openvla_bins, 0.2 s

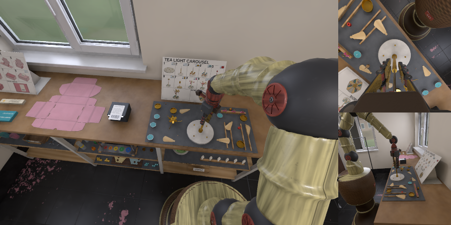R 198 44 835, -1 57 82, -71 57 -40, 23. Base. Camera 865, 0 -57 -82

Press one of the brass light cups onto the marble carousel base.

128 128 128 128 128 128 69 128 128 128
